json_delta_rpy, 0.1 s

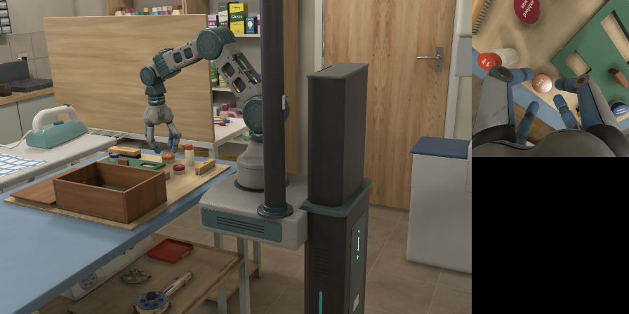R 550 -177 66, -2 -2 -100, 100 -1 -2, 56, tips 0 -53 158, 24 0 157, 0 22 158, -46 0 158. Base. Camera -558 1188 584, 48 -82 -31, -87 -49 -4

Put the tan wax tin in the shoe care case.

{"arm": {"grip": 0.34}}
